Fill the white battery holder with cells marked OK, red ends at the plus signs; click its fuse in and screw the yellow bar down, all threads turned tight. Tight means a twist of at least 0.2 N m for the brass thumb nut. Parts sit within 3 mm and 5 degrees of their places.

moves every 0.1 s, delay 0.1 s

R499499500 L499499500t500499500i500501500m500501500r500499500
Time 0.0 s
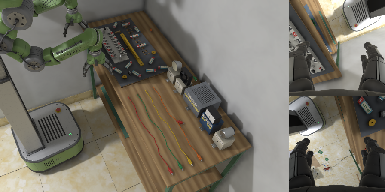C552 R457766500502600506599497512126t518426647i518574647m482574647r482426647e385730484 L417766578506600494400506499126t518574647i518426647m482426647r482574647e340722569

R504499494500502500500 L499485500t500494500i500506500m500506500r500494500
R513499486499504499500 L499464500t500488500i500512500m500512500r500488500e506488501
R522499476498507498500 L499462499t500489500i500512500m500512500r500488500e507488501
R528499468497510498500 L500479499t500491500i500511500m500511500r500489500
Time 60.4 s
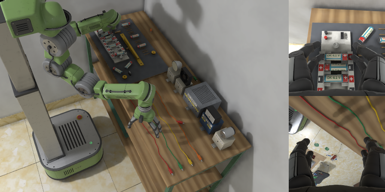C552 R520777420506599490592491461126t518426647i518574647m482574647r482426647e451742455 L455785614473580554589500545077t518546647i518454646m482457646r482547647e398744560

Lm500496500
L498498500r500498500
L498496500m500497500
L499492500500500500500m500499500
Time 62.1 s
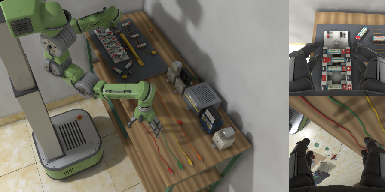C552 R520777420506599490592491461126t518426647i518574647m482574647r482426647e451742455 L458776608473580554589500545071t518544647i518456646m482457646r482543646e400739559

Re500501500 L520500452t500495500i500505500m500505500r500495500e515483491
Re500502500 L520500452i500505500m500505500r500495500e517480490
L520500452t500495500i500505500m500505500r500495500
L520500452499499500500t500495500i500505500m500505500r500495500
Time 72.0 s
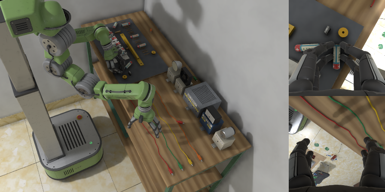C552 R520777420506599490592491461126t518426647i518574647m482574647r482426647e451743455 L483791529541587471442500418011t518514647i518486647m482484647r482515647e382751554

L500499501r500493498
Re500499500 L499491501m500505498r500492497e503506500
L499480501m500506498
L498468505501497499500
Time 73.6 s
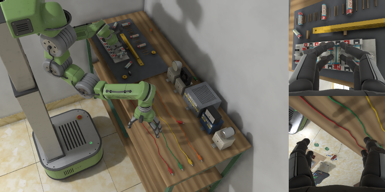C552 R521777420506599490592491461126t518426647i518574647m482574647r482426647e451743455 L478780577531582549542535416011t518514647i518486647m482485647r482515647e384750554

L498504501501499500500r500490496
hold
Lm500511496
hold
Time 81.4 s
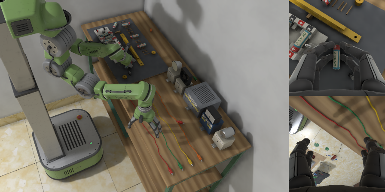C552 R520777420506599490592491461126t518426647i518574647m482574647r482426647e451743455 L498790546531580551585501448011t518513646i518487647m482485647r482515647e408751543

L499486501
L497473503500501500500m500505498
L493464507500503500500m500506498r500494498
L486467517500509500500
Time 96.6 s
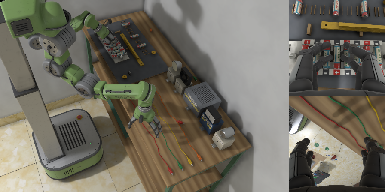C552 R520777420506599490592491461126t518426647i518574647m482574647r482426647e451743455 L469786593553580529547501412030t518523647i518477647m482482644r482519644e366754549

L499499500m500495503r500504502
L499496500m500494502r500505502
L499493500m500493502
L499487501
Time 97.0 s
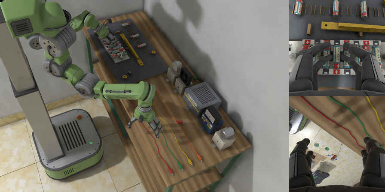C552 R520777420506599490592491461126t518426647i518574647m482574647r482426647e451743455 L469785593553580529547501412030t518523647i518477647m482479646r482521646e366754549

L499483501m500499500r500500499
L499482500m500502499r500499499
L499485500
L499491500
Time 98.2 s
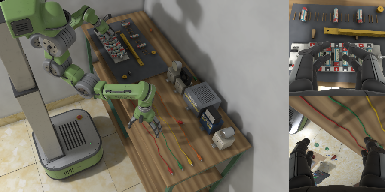C552 R520777420506599490592491461126t518426647i518574647m482574647r482426647e451743455 L469777593553580529547501412030t518523647i518477647m482477646r482523646e368753550

hold
hold
L496499510t500499500i500501500m500501500
L493499520t500495500i500505500m500505500r500496500
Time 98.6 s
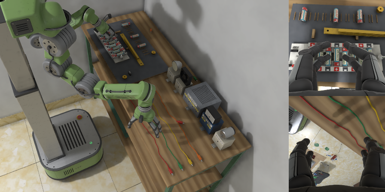C552 R520777420506599490592491461126t518426647i518574647m482574647r482426647e451743455 L469777593553580529547501412030t518523647i518477647m482477646r482523646e368753550

L490499529
L488500535t500495500i500505500m500505500
L487501537500499500500t500495500i500505500m500505500r500496500
L488503535t500495500i500505500m500505500r500496500
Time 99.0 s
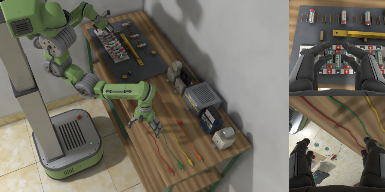C552 R520777420506599490592491461126t518426647i518574647m482574647r482426647e451743455 L467777601553580528547500412022t518519647i518481647m482480646r482520646e371753549

L491507525t500495500i500505500m500505500r500496500
L495509514t500495500i500505500m500505500r500496500
L497507505t500495500i500505500m500505500r500496500
Lt500495500i500505500m500505500r500496500
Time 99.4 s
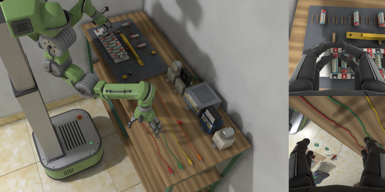C552 R520777420506599490592491461126t518426647i518574647m482574647r482426647e451743455 L463779614552580529548500412009t518512647i518487647m482486647r482516646e374754550

Lt500495500i500505500m500505500r500496500
Lt500495500i500505500m500505500r500496500
L499500500i500505500m500505500r500496500
L499503500m500504500r500496501
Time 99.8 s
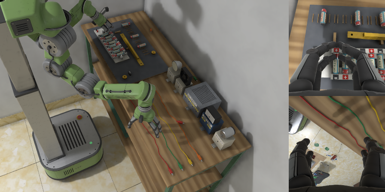C552 R520777420506599490592491461126t518426647i518574647m482574647r482426647e451743455 L463780615552580529548500412000t518507647i518492647m482491647r482512646e374754550

L498505501r500496500
L498506500r500495500
L498506500t500495498i500507497m500505498r500496498
L498505499i500508497m500506498r500496498
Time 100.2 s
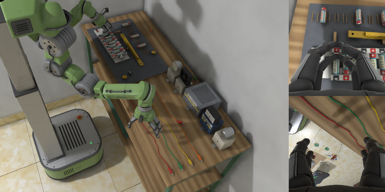C552 R520777420506599490592491461126t518426647i518574647m482574647r482426647e451743455 L463782615552580529548500412000t518506647i518493648m482494647r482508647e373754549

L498504500i500507497
L498503500i500507497m500505498
hold
hold
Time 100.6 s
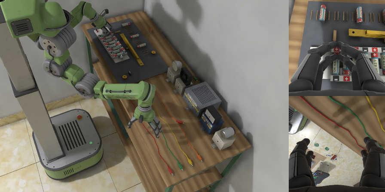C552 R520777420506599490592491461126t518426647i518574647m482574647r482426647e451743455 L463784615552580529548501412000t518506647i518493648m482495647r482508647e373755549

hold
Lt500496498i500506497
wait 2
Lt500496498m500505497r500495498
hold
L499497499t500497498
L500490498500499500500t500501499i500501499m500500499r500499499
L502482494499497501500t500508499i500493499m500493499r500505499
L508481483498491503500t500512500i500488500m500488500r500509500
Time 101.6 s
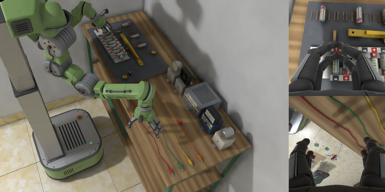C552 R520777420506599490592491461126t518426647i518574647m482574647r482426647e451743455 L463783614552580529548501412000t518506647i518494647m482495646r482508647e373754549

L514485472496485505500t500510500
L519492464495480507500i500493501
L521497461494478507500t500501500i500498500
L521500459493477506500
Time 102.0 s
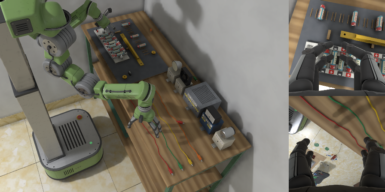C552 R520777420506599490592491461126t518426647i518574647m482574647r482426647e451743455 L467777604541585534564501423019t518518646i518483647m482484646r482516647e377752553

L521500458492476506500
L521500457491476505500t500499500i500501500
L521500456491476505500
L521500455490476504500
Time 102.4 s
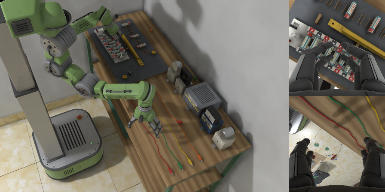C552 R521777420506599490592491461126t518426647i518574647m482574647r482426647e451743455 L476777587521591536586501449018t518517646i518483647m482483646r482517647e391749556

L521500455489476503500
L520500456489475502500
L519500456489475501500
L519500456489476500500e530485492
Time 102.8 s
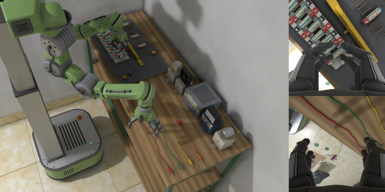C552 R521777420506599490592491461126t518426647i518574647m482574647r482426647e451743455 L484778568504596528598501481017t518517646i518484647m482483646r482517647e408742553

L518501455489476499500e526484492
L518501455489476498500e524486491
L518502455489476497500e520492491
Re501500500 L518504455489476496500e518500491
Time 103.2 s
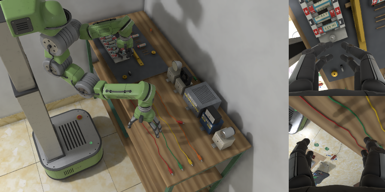C552 R521777420506599490592491461126t518426647i518574647m482574647r482426647e451742455 L491778548497599514599501516017t518517646i518484647m482483646r482517647e419736549

L516507458490478496500
L510511472493485497500
L505512486496492497500
L500510496
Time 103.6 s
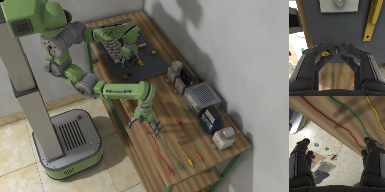C552 R521777420506599490592491461126t518426647i518574647m482574647r482426647e451742455 L498781531498600501589501545017t518517646i518484647m482483646r482517647e425737545

hold
hold
hold
hold
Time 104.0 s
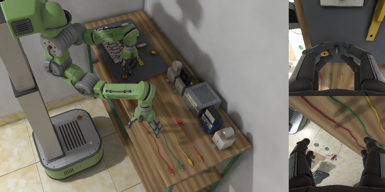C552 R520777420506599490592491461126t518426647i518574647m482574647r482426647e451742455 L498784530500600500588501547017t518517646i518484647m482483646r482517647e425740545

L499500500
L499506501
L498513502
L497518502
L497517501
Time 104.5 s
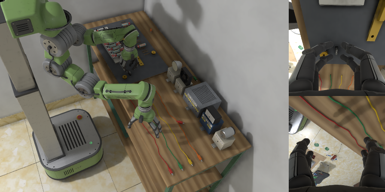C552 R521777420506599490592491461126t518426647i518574647m482574647r482426647e451742455 L498785530500600500588501547017t518517646i518484647m482483646r482517647e424741545

L498510501
L499503501
hold
hold
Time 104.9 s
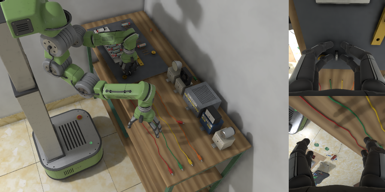C552 R520777420506599490592491461126t518426647i518574647m482574647r482426647e451742455 L498791531500600500588501547017t518517646i518484647m482483646r482517647e423743546

hold
hold
L498499500
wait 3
Lm500519493r500481492
Lm500520491r500480491
L498499501m500520491r500480491
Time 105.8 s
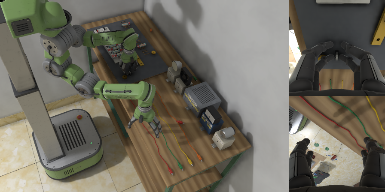C552 R520777420506599490592491461126t518426647i518574647m482574647r482426647e451742455 L497791530500600500588500547017t518517646i518484647m482490644r482509644e423743546

Lm500519489r500481489
hold
hold
hold
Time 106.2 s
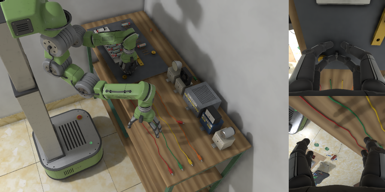C552 R521777420506599490592491461126t518426647i518574647m482574647r482426647e451742455 L497791531500600500588500547017t518517646i518484647m482492643r482508643e423743546

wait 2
L499494500
L499487500
L499479500
L498475502
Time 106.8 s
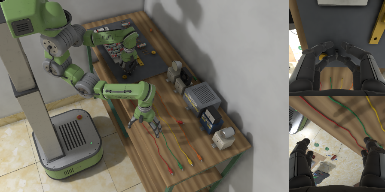C552 R521777420506599490592491461126t518426647i518574647m482574647r482426647e451742455 L497788530500600499588500547017t518517646i518484647m482492643r482508643e423742546

L495475508
L491479516
L486488526
L482495533
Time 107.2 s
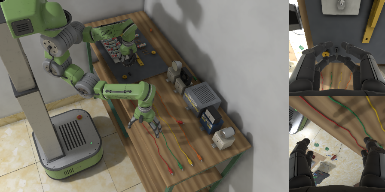C552 R521777420506599490592491461126t518426647i518574647m482574647r482426647e451742455 L495779535500600499588500547017t518517646i518484647m482492643r482508643e423738547

L480500537e482500513
Re502503499 L480500537e481497513
L481500537
L481500536501500500500
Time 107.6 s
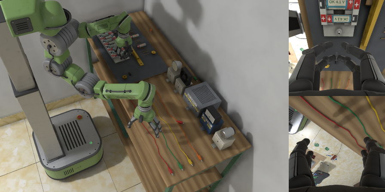C552 R520777420506599490592491461126t518426647i518574647m482574647r482426647e451742455 L488778550500600499588500547017t518517646i518484647m482492643r482508643e415738552

L481499536
L480500537
L481500537
L481500537
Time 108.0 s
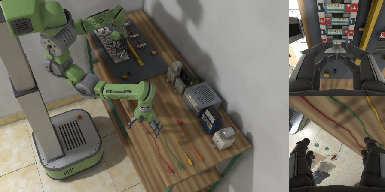C552 R520777420506599490592491461126t518426647i518574647m482574647r482426647e451743455 L481778565501600499589500547017t518517646i518484647m482492643r482508643e408738557

L481499537501499500500
L480499537
L481499536
L481500536
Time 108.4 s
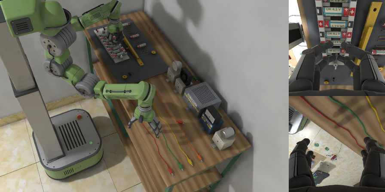C552 R520777420506599490592491461126t518426647i518574647m482574647r482426647e451743455 L474778580501600500588499547017t518517646i518484647m482492643r482508643e403738560

L480500537500500500500
L480500537
L481500536
L481500536501500499500
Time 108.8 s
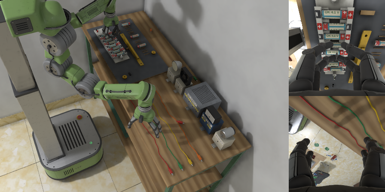C552 R520777420506599490592491461126t518426647i518574647m482574647r482426647e451743455 L467778596501600499588499547017t518517646i518484647m482492643r482508643e400738564

L481499537
L480499536
L481499536
L481500536
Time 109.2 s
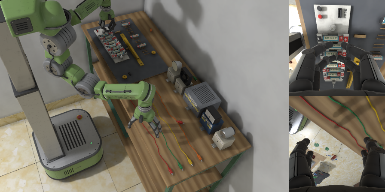C552 R520777420506599490592491461126t518426647i518574647m482574647r482426647e451743455 L460778611502600500588498547017t518517646i518484647m482492643r482508643e398737567

L481500537
L481500536
L481501535501499500500
L482502533
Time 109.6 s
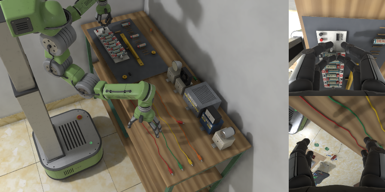C552 R520777420506599490592491461126t518426647i518574647m482574647r482426647e451743455 L453778626502600500588498547017t518517646i518484647m482492643r482508643e399736573

L488506521
L495510509
L499514501
L499514499
